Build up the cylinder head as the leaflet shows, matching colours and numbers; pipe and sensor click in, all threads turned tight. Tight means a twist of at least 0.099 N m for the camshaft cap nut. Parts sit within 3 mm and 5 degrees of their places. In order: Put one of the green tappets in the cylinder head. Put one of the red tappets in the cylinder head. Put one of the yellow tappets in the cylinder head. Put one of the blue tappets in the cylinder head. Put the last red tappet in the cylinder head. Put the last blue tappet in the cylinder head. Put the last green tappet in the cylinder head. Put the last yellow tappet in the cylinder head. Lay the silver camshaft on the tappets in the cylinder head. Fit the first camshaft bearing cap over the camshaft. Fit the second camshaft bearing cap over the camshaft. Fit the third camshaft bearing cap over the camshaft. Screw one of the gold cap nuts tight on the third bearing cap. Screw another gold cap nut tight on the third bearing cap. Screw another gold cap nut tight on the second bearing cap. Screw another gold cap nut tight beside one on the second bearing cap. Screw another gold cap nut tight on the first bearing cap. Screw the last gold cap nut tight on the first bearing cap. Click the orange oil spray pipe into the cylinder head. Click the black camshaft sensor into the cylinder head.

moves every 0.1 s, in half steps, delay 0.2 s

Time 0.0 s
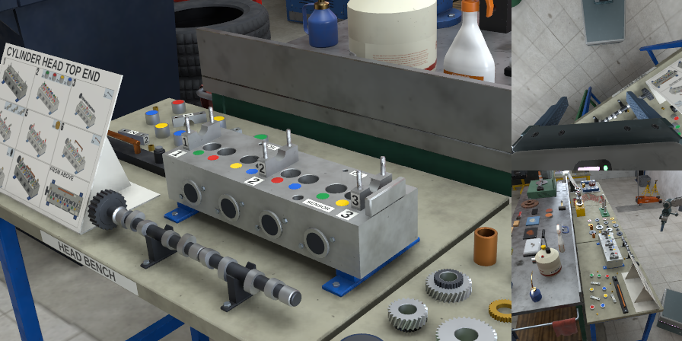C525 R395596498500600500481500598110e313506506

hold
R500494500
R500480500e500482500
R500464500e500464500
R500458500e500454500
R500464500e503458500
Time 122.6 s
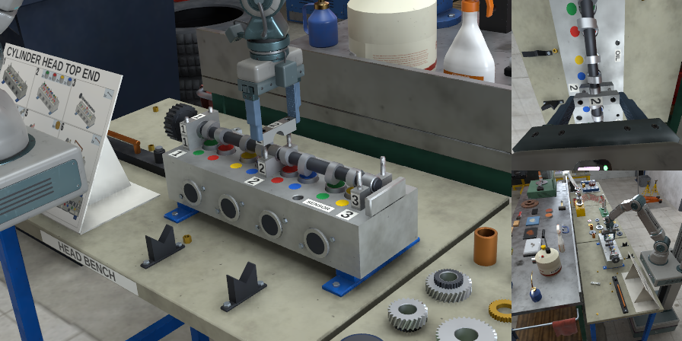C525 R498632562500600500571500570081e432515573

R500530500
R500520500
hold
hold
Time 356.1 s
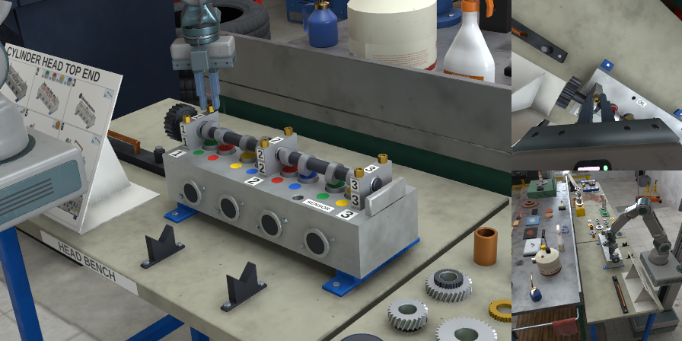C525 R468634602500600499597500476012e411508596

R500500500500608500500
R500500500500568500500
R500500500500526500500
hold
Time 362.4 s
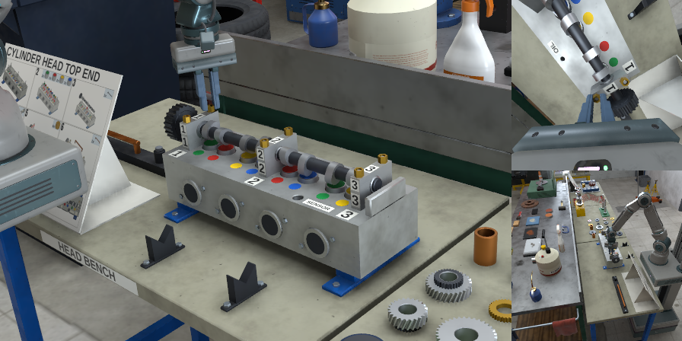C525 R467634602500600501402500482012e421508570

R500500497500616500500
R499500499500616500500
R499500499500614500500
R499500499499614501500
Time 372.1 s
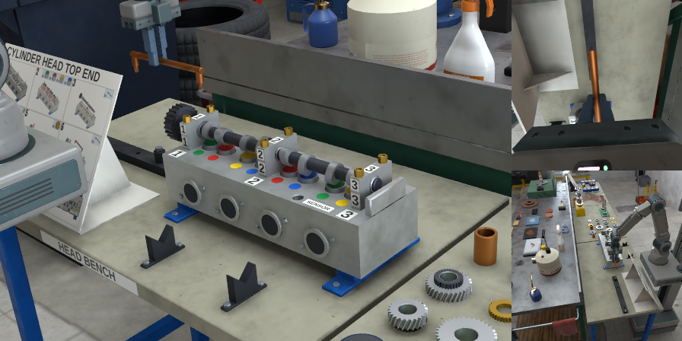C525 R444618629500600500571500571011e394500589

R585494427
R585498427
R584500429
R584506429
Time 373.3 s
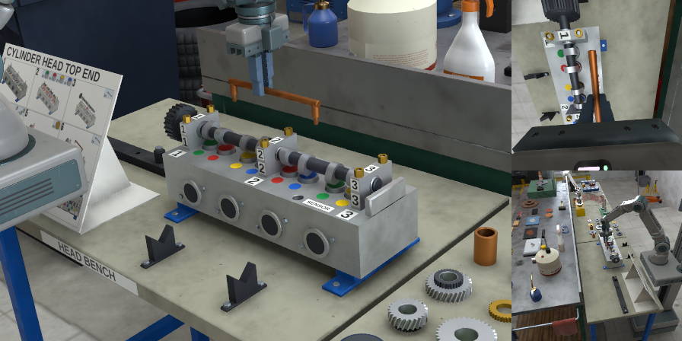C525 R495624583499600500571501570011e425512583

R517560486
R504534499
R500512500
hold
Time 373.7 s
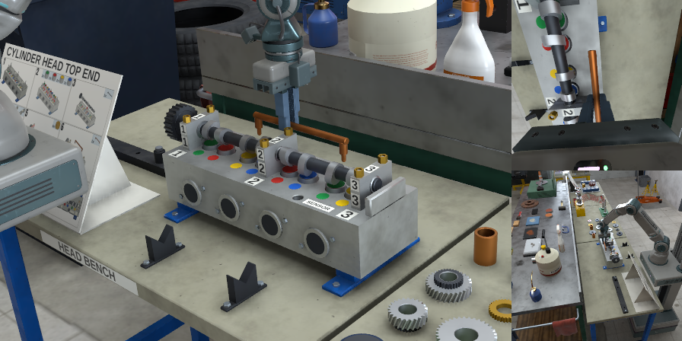C525 R503638576499600500571501570011e437521582

hold
hold
hold
hold
hold
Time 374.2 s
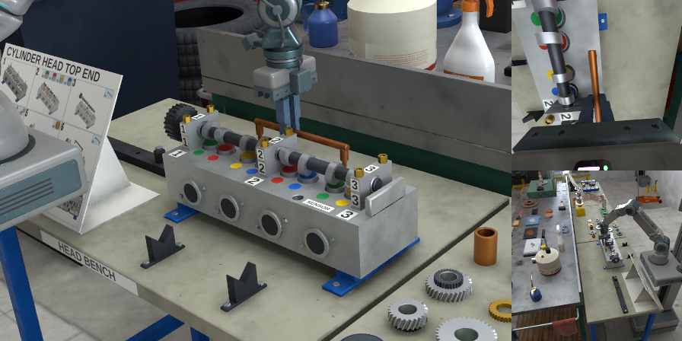C525 R503639576500600500571500570011e438522582

hold
R500502500
R500504500
R500510500
R500514500
R500520500
R500520500
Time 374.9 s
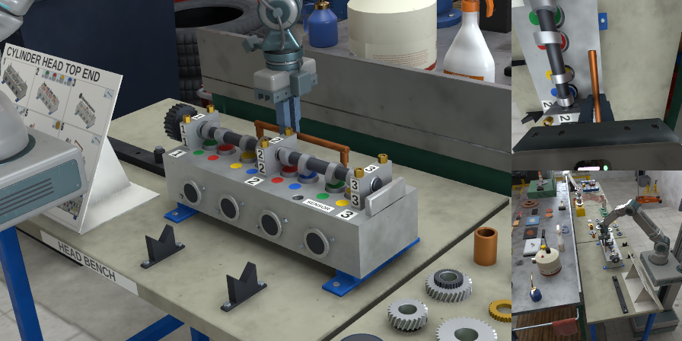C525 R503641576500600500571500570011e439522582

R500514500
hold
hold
hold
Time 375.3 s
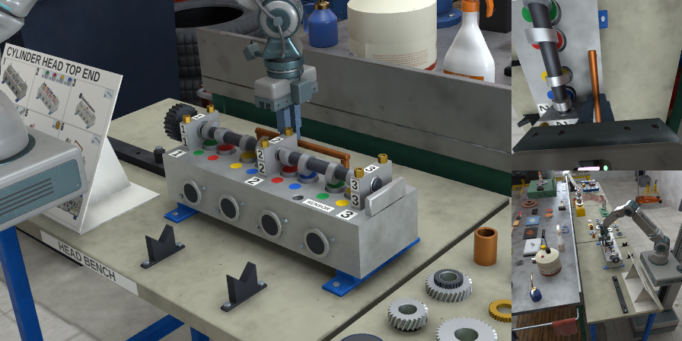C525 R504644576500600500571500570011e440524582

R500506500
R500512500
R500518500
R500526500
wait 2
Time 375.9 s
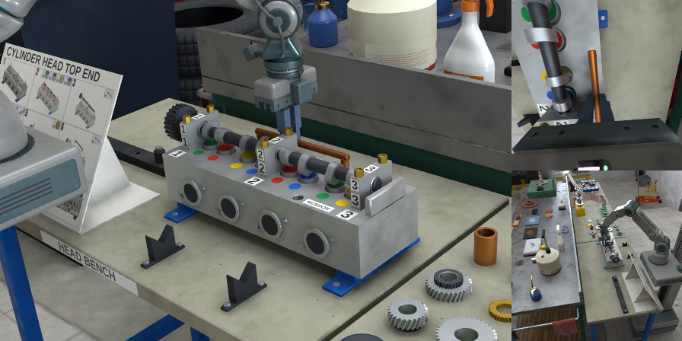C525 R504644576500600500571500570011e441524582

R500514500499500501500
R500506500
R500500500e499498493
R500496500
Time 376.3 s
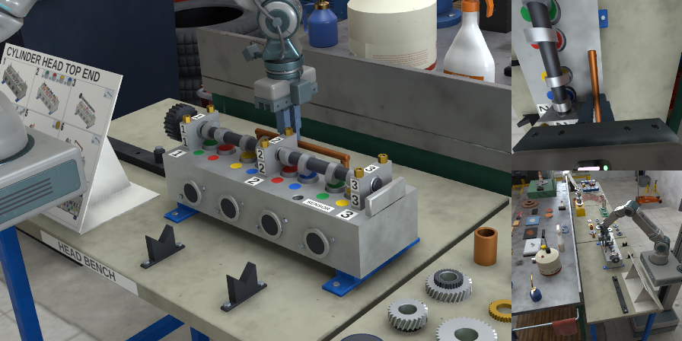C525 R503644576500600500571500570011e441524582

hold
hold
R500496500500500500515
hold
hold
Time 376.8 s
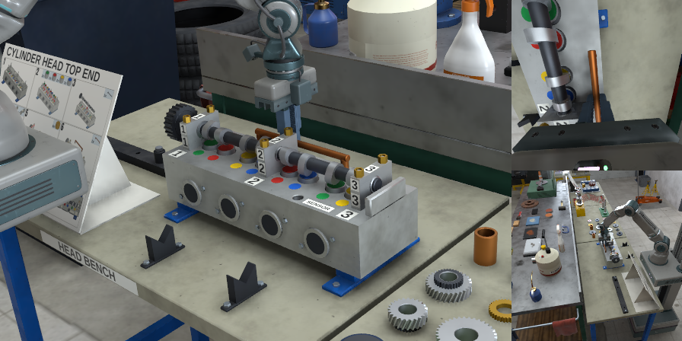C525 R503644576500600499571500570011e440524581

hold
hold
hold
R497472503500500500514
R490444507
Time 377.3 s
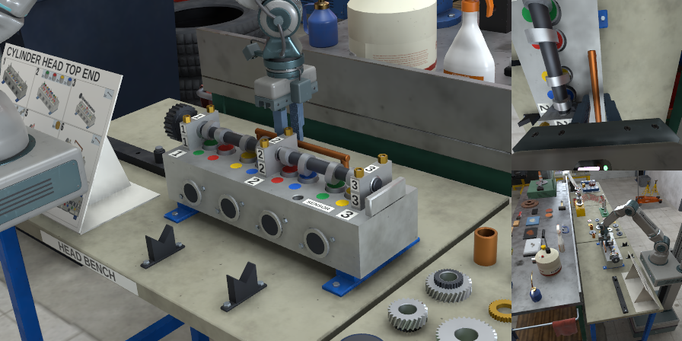C525 R504644576500600499571500570026e440524581

R468428525
R447430542
R431442558
R423456562
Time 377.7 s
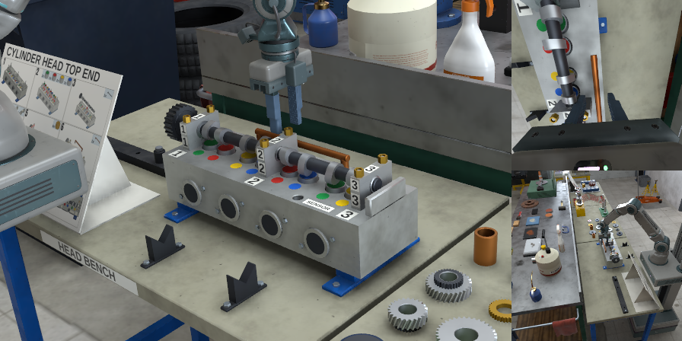C525 R501635578500600500571500570040e434518581

R419470566
R416478569
R413488568
R413496568
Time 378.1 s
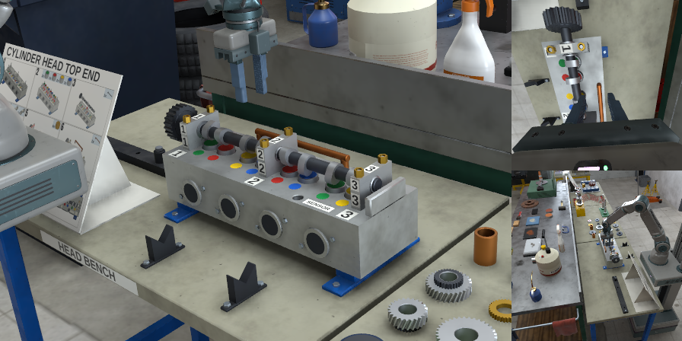C525 R486625591500600500571500570040e419509585

R416504569
R416512569
R418522567
R418530567
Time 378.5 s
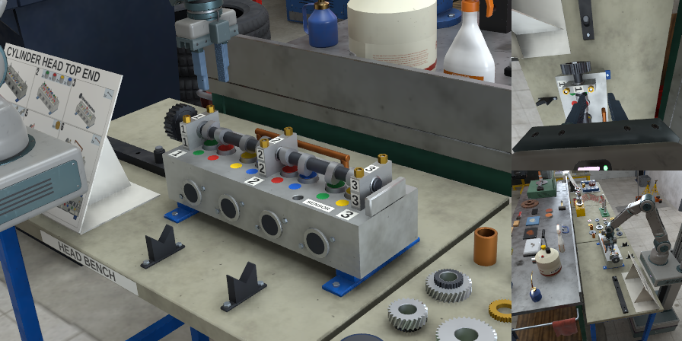C525 R468623606500600499571500570040e407504588

R422542563
R426552562
R433566555
R441576548
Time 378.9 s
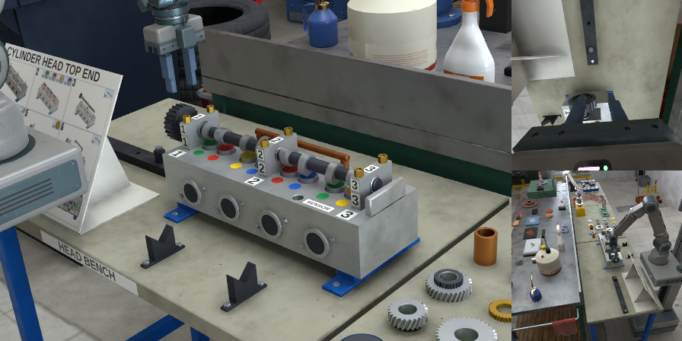C525 R452629620500600499571500570040e402503593

R454588538
R464596529
R478594518
R490580510
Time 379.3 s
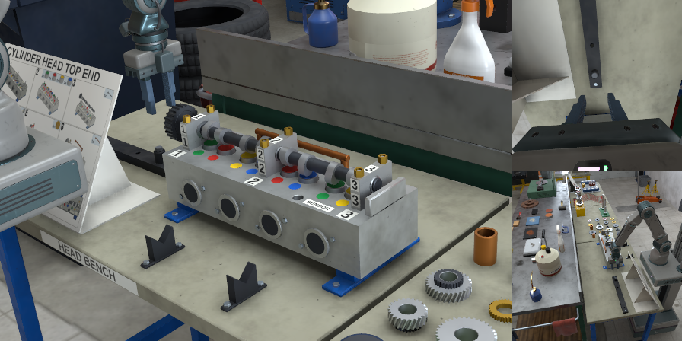C525 R439645631500600499571500570040e404509606

R496548504
hold
hold
hold
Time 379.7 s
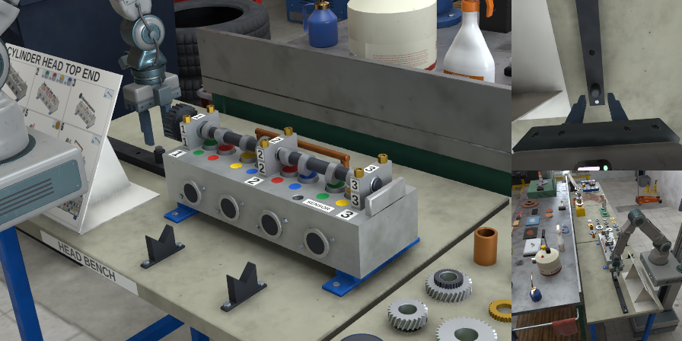C525 R436661633500600499571501570040e412519616

hold
hold
hold
R497520500
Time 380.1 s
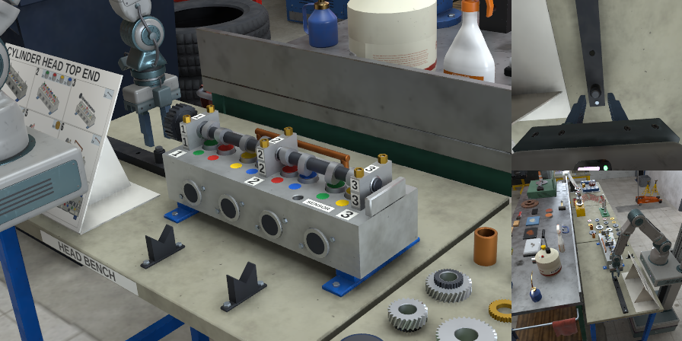C525 R436661633500600499571500570040e413519616

R496538498
R497542500
R500532500
R499518499
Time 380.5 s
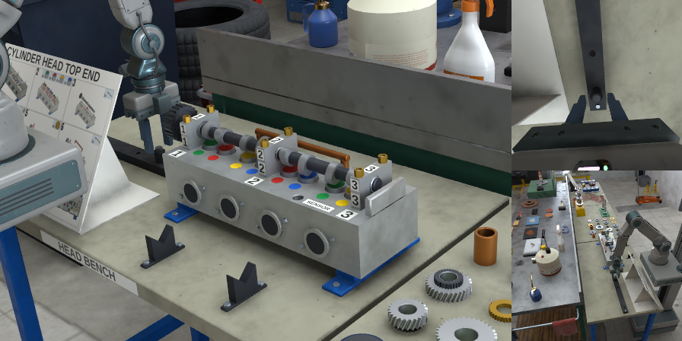C525 R436666633500600499571500570040e415522618

R500506500500498500500
hold
hold
hold
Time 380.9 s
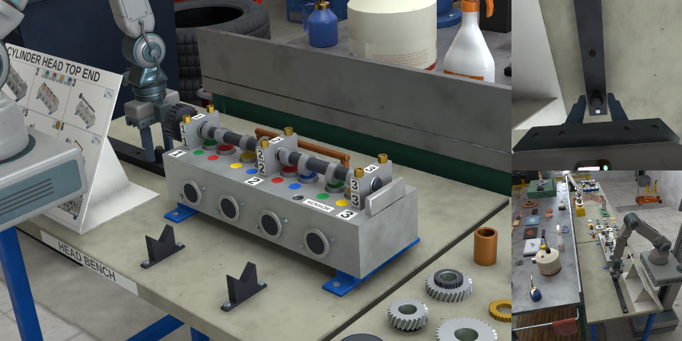C525 R436670633500600499571500570040e418526620

R500500500500500500460
hold
hold
hold
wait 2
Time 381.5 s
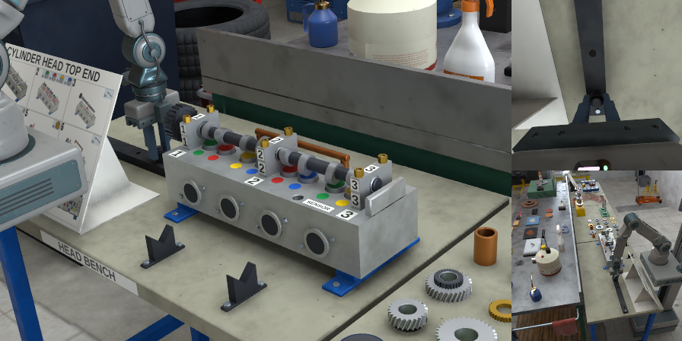C525 R436670633500600499571500571023e418526620

R500468500
R501434499
R503406494
R506396489e445430436
R513392482
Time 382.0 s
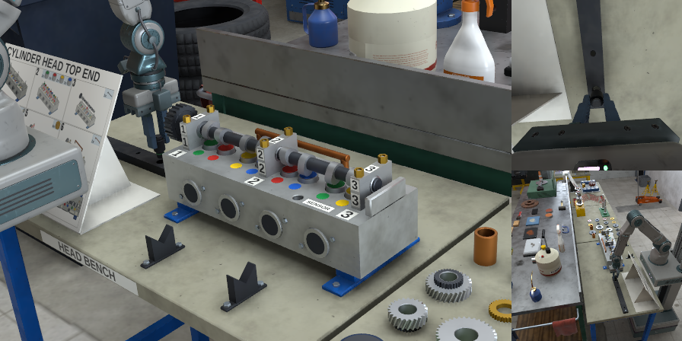C525 R436661633500600499571500571023e414521617

R519394471
R526402461
R535408450
R545418440
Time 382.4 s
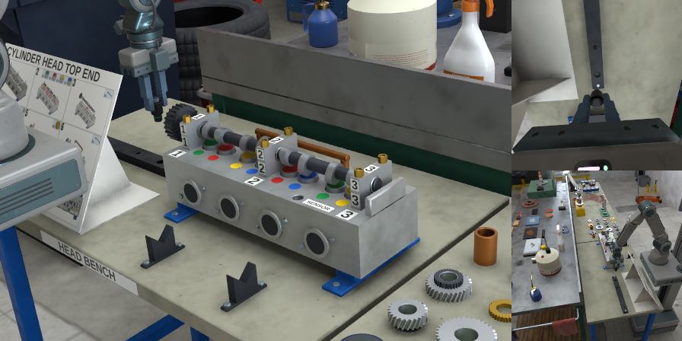C525 R438641630500600500571500571023e402507603

R551430432
R556442425
R559452419
R560462415
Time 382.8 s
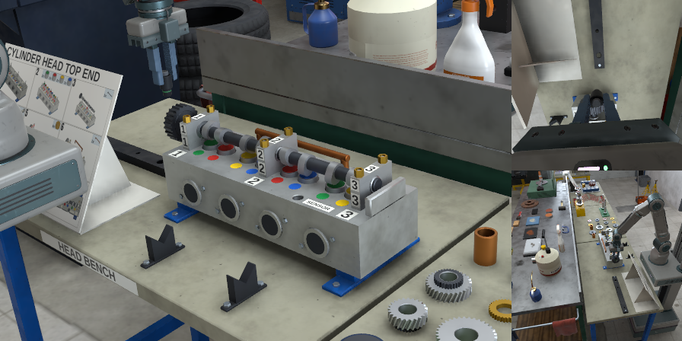C525 R448622615500600500571500571023e395500588

R563472413
R566480413
R566488413
R565496411
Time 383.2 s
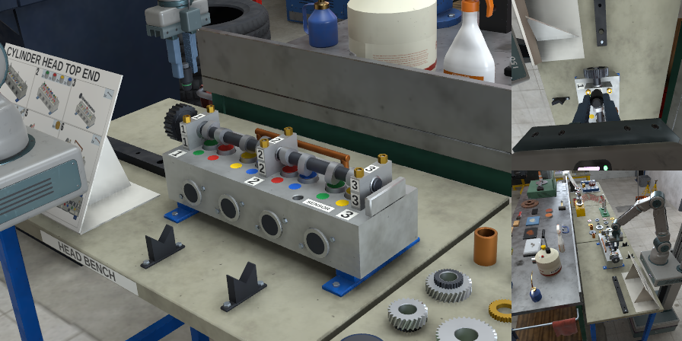C525 R460615597500600500571500571023e395498580

R565502408
R566506410500502500500
R566510410
R565516411
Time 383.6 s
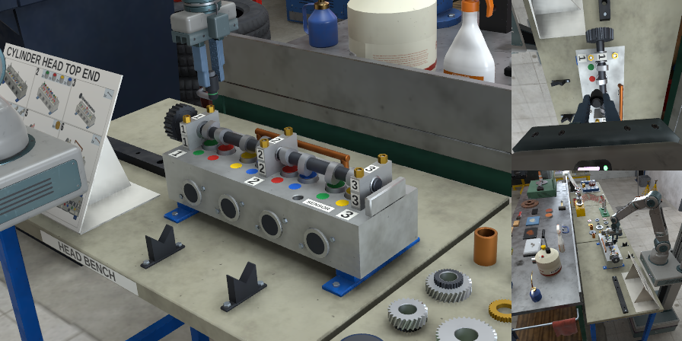C525 R473614578500600500571500571023e403500578

R563522413
R563528413
R564532414
R562540417
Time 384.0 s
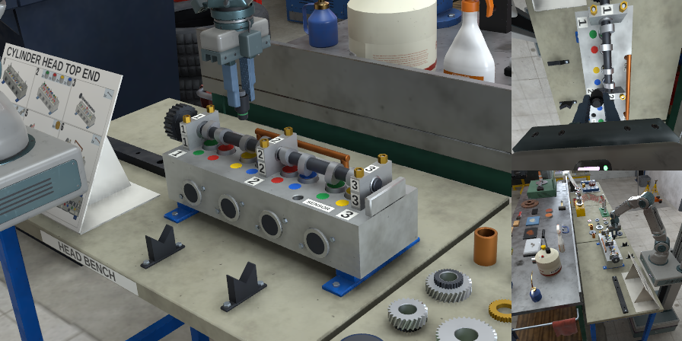C525 R486618559499600500571501570023e416505576

R559546419500500500500
R553556425
R548564435
R532566456
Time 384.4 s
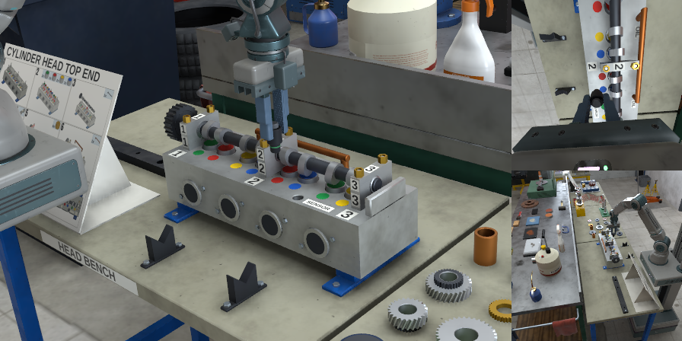C525 R498627541499600500571501570023e431514570

R516556476
R504532493
R500510500
hold
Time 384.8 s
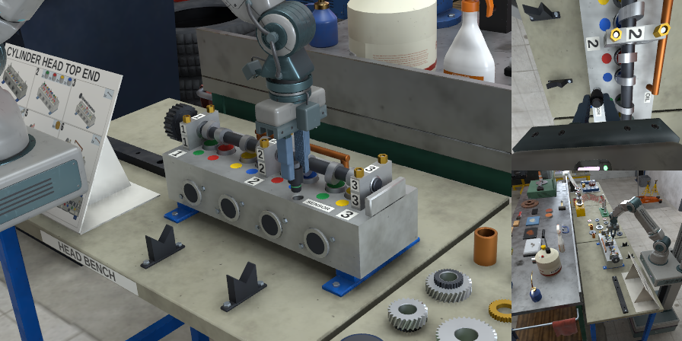C525 R504639533499600500571501570023e443525564

hold
R501500501
hold
hold
hold
